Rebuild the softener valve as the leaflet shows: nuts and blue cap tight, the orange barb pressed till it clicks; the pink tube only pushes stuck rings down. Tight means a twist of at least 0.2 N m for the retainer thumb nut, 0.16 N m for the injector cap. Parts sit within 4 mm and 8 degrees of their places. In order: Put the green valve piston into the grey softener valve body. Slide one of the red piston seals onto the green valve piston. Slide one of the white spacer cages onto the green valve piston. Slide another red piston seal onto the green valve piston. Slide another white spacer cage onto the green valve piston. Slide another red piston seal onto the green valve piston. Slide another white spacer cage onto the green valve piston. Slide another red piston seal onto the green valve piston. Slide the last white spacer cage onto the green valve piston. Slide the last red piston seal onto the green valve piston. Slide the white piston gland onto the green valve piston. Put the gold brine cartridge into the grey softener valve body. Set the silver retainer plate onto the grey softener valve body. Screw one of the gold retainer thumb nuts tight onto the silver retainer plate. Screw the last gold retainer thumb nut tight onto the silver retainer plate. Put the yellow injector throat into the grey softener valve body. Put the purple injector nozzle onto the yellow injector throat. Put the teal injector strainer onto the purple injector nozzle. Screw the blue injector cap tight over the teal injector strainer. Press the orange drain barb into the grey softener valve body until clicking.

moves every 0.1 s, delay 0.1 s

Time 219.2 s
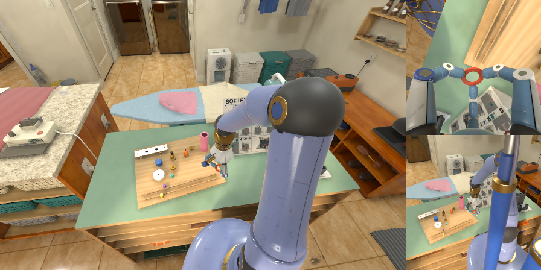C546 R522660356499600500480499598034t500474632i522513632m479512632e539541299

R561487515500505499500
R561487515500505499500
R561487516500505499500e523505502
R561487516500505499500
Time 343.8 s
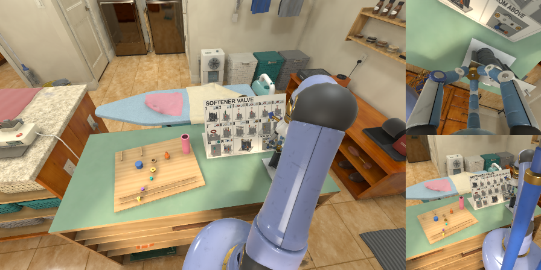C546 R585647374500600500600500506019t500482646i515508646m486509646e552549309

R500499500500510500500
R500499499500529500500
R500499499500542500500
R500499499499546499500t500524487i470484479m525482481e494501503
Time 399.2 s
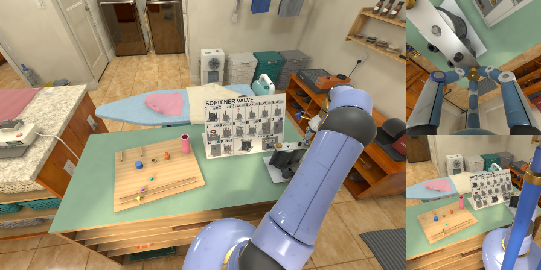C546 R621647380500600500592500540019t500483646i514510646m485509646e576566315

R498500500500556499500
R498500500500557499500
R498500500500558500500i473486482m525483482
R499500500500557500500
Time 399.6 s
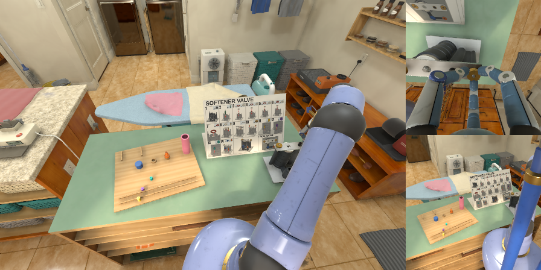C546 R621647380500600500585500448019t500483646i515509646m486510646e571566318

R499501500499556500500
R498500500499557500500
R498500500500557500500i472487482m524482483e494501505
R498501500500557499500
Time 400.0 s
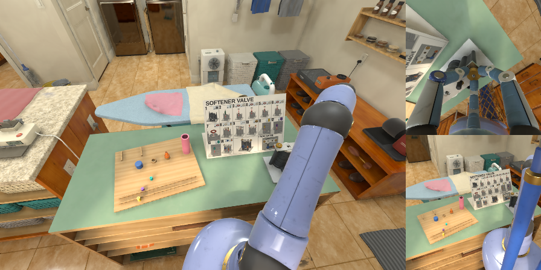C546 R621647380500600500528500404019t500483646i516509646m486510646e569567321

R499500500500553500500
R499500500500534500500i471488482m523482484
hold
hold
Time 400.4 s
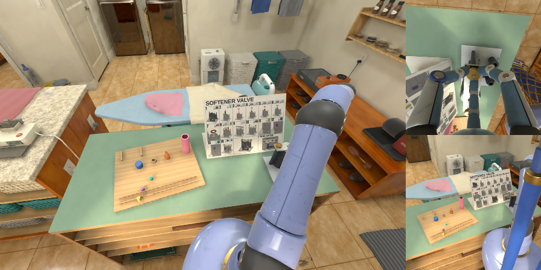C546 R621647380500600501468500405019t500483646i516509646m486510646e566567323

Ri470489481m523482483
Rt500516492i477490487m518486488
Rt500506498i492497497m506495497
Rt500499500i501500500m500501500
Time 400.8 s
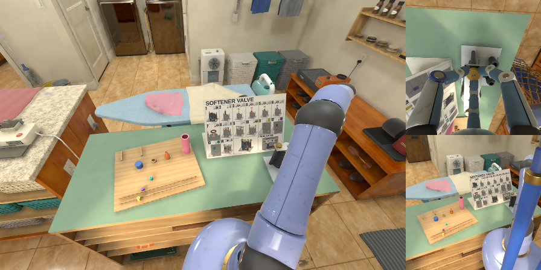C546 R621647380500600500468500405020t500482647i517509647m486510646e566567323

Rt500499500m499501500
R499501500t500499500i501501500m498501500
Rt500498499i501501499
Rt500495499i504503499m495502500
Rt500494499i504504499m495502500
Rt500496500i503503500m494502500
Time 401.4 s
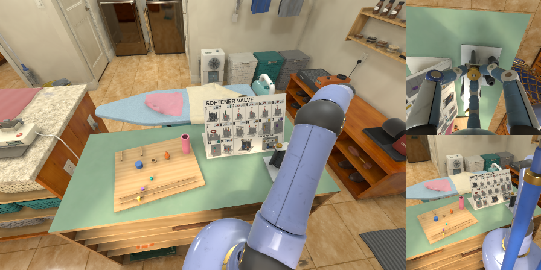C546 R621647380500600500468500405030t500476646i521512646m483512646e566567323

Rt500499501i501501500m494501501
R500500500500496500500m493501501
R499500500500477500500m493501501
R499500500500456500500m493502502
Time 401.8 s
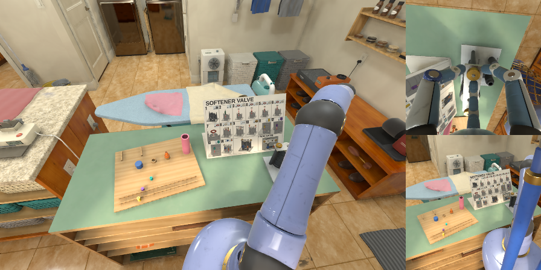C546 R621647380499600500482500402033t500475647i522513646m480511646e567567322

R500500500500445500500m494502502
R501499500500443500500m500500501
R501499500500442501500m502500500
R500500500500443501500m503500499
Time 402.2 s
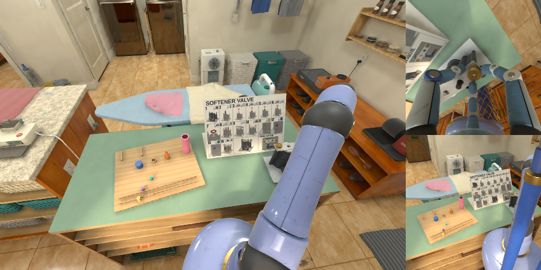C546 R621647380500600499561500421036t500475647i522513646m476513647e570566320

R500500500500444500500
R500499499500443500500
R500499500500443501500e512499491
R501500500500443501500
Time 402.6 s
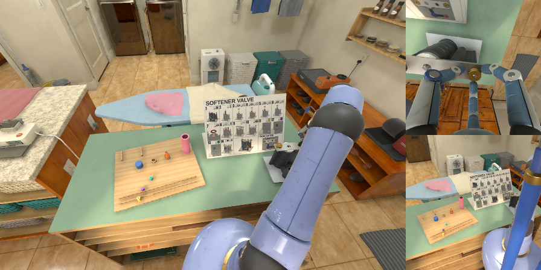C546 R621647380501600499600499493035t500475647i522513646m478513646e574566317

R501500500500443501500
R499500500500443501500
R500500500500443501500
R501500499500443501500
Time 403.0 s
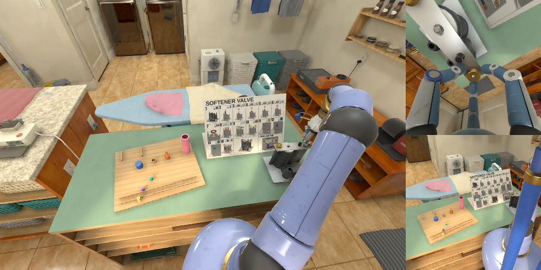C546 R621647380501600500571500570035t500475647i522513646m478513646e578566314

R500500500500444501500
R500499500500447501500
R500499500500466500500
hold
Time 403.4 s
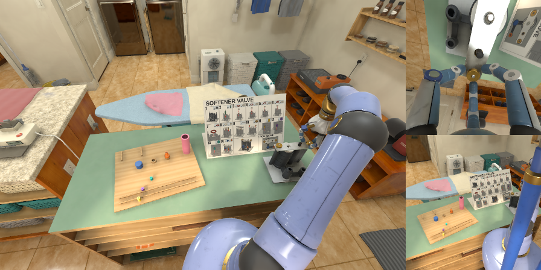C546 R621647380501600500508500600035t500475647i522513646m478513646e580567312

R500500500500499500500
hold
Rt500503500i498499500m502499500
Rt500505500i496498500m504498500
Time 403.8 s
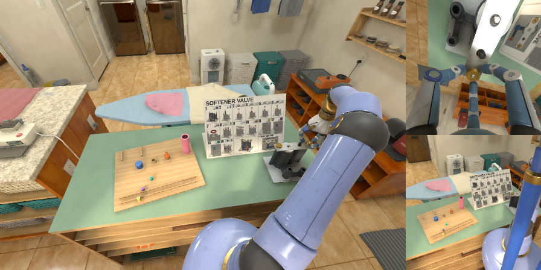C546 R621647380501600500507500600035t500475647i522513646m478513646e581567312

Rt500505500
Rt500505500i496498500m504498500
Rt500505500i496498500m504498500
Rt500501500i496498500m504498500
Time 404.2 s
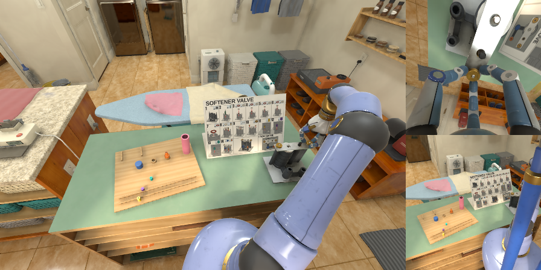C546 R621647380501600500507500600025t500480647i518511646m482511646e581567312

Ri496498500m499500500
Rt500507497i494496497m507496497
Rt500520490i480488487m521487487
Rt500525486i474485481m528484481
R500500500500502500500t500524487i475486482
R500499500500515500500t500524486i474486482m528482480
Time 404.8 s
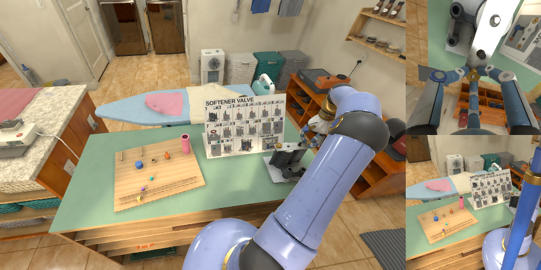C546 R621648380500600500508500600019t500483646i515508645m484511646e581567312

R500499500500528500500t500526485i471485479m530480477
R500499500500534500500t500522488i475489484m524481482
R500499500500533500500i473491484m522479482
R500499500500521500500i473492484m521477482
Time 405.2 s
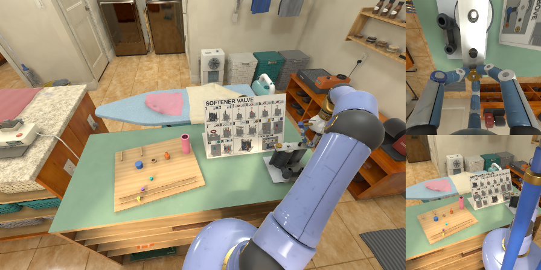C546 R621648380500600499551501586019t500484646i517504645m487513646e578566314

R500499501500508500500i471494483
Rt500524486i468492480m525475479
R500499500t500527483i465490476m528474475
R500499500500502499500t500530481i463487472m531473471
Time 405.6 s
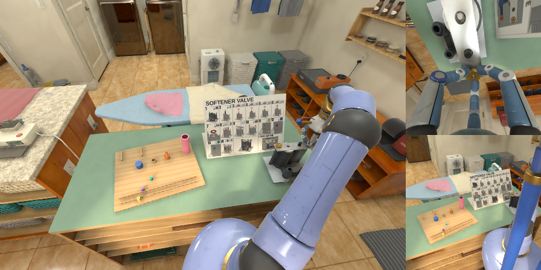C546 R621647380500600499557501582019t500484646i516507645m486512646e578567314

R500499500500513499500
R500499500500524500500
R500499500500530500500i463487472m530472471e499500501
R500499500500529500500
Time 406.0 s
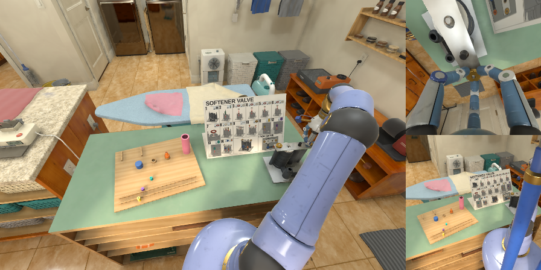C546 R621648380500600499575501566018t500484646i515507645m486512646e577566315

R500499500500518500500
R500499500500506500500
hold
hold
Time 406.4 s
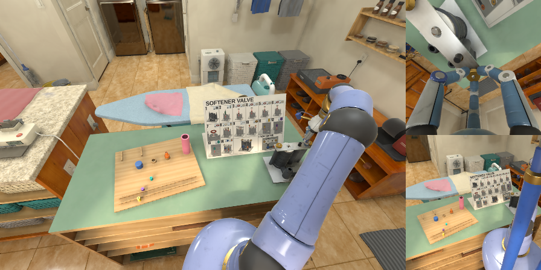C546 R621648380500600499587501549018t500484646i515507645m485511646e577567315

R500499499500511500500i463488472m531472471
R500499499500519500500
R500499499500515499500
hold
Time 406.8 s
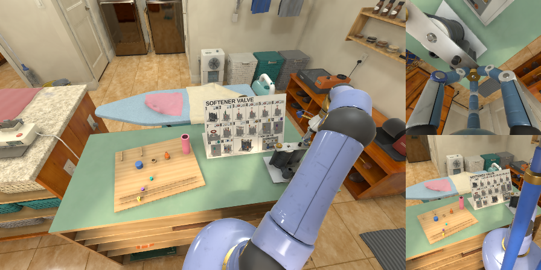C546 R621648380499600499594501534018t500484646i515508645m485510646e576566315

R500499499500501500500
hold
R500499499500503500500
R500499499500514500500
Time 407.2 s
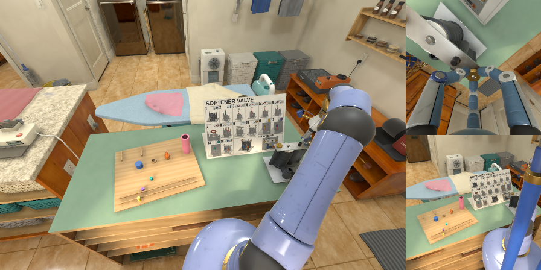C546 R621648380500600500595500531018t500484646i514509645m484509646e576566315

R500499499500524500500
R500499499500518500500
R500499499500507500500
R500499499500502500500
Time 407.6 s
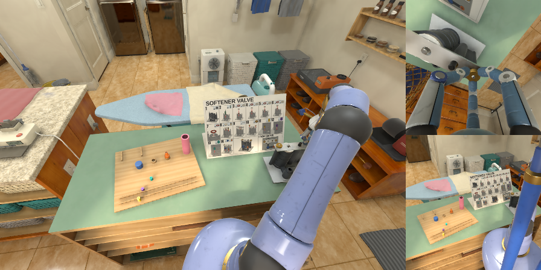C546 R621648380499600500600501509018t500484646i514510645m483508646e575566316

Rt500529481i465484472m533476470
hold
R500499499499501500500
R500499499499505500500
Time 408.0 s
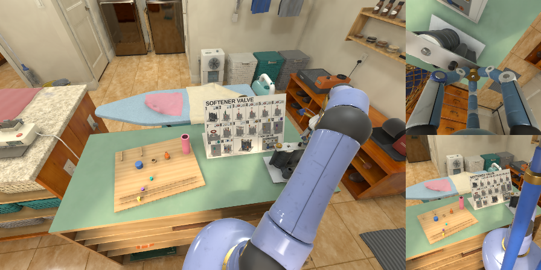C546 R621648380500600500600500508018t500484646i514510645m483508646e575566316

R500499499500508500500
R500499499500506500500
R500499499500503500500m534477471
hold
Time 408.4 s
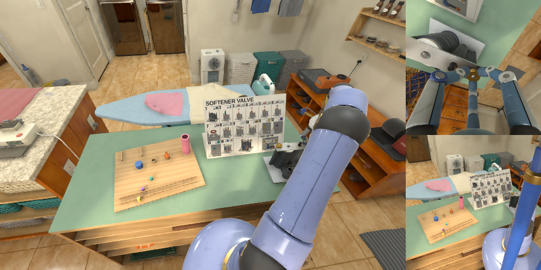C546 R621648380499600499600501500018t500484646i514510645m483508646e575567317

hold
R500499499500508500500
R500499499500513500500
R500499499500510500500
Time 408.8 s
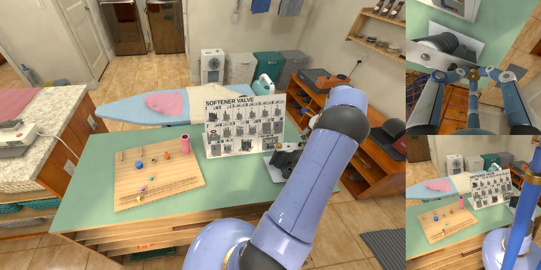C546 R621648380499600500600501491018t500484646i514509645m484509646e574566317

hold
hold
R500499499500506500500
R500499499500511500500
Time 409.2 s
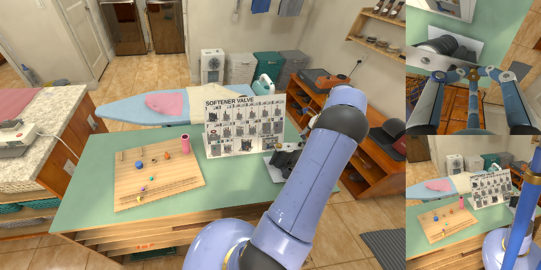C546 R621648380499600500599501484018t500484646i514509645m484509646e574566317

R499499499500508499500
hold
hold
R500499499500511500500
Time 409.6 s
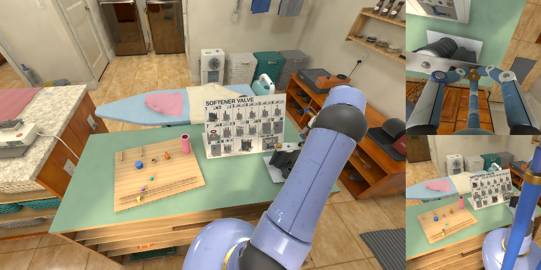C546 R621648380500600500598500478018t500484646i515508645m485510646e573566317

R500499499500519500500
R500499499499515500500
hold
R500499499500502500500
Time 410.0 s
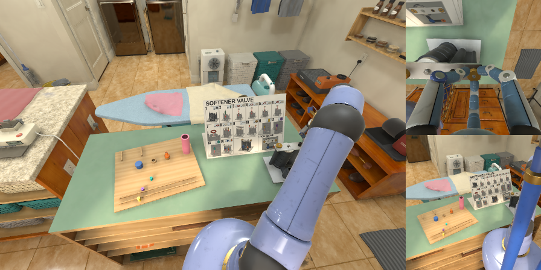C546 R621648380500600499592500461018t500484646i516508645m486511645e573566318

Rt500528482m531474471
hold
Rt500522487i471487481m526481480
Rt500508496i489496495m509492495
Rt500499500i500501500m499500500
Rt500499500i500501500m499500500
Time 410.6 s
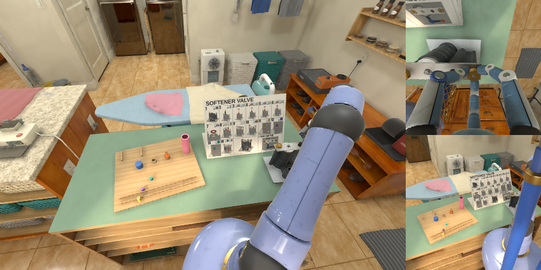C546 R621647380500600500592500461020t500483646i517507646m486511646e573566318

Rt500499500i500502500m498501500
Rt500499500i500502500m498501500
Rt500494500i503504500m494502500
Rt500493500i504505500
Ri504504500m495500501
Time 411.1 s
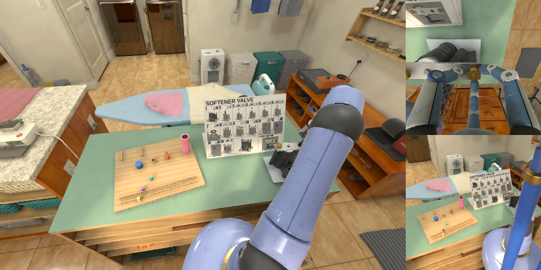C546 R621647380500600500592500460028t500478646i520510646m482513646e572566318

Ri502502500
R499498500
R498486500
R495474499
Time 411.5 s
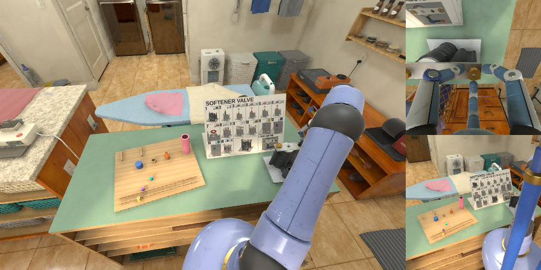C546 R621647380500600499592500460036t500474647i523513646m478513647e572566318

R483473495500499500500
R469479492500498500500
R454488488500496500500
R442497485499494501500
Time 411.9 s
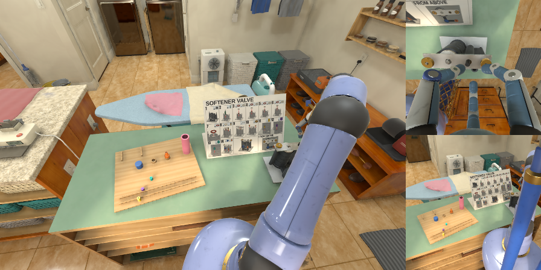C546 R608636377500600500593500463036t500474647i523513646m478513647e563555312

R437504484499492501500e472473477
R437508484500490501500
R436510483500488501500
R435511483499486500500
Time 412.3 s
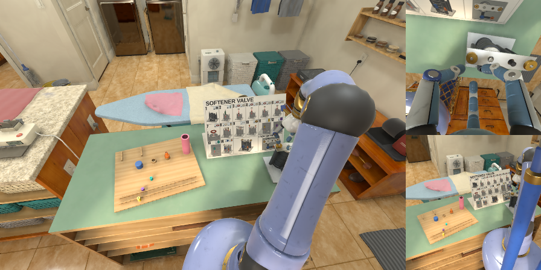C546 R584639371500600501597500474036t500474647i523513646m478513647e554546304

R437511483499484500500
R437511483499483501500
R436511483500482501500
R436511484500481501500
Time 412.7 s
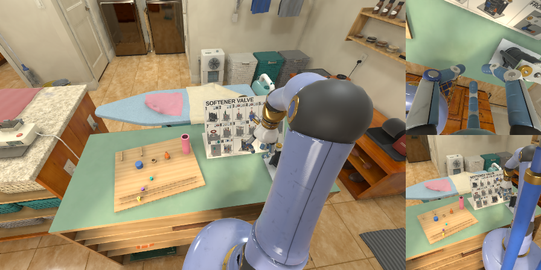C546 R554645363500600500600500502036t500474647i523513646m478513647e542539294

R436511483499480501500
R438511484499480501500
R437511484500480501500
R438511484500480501500
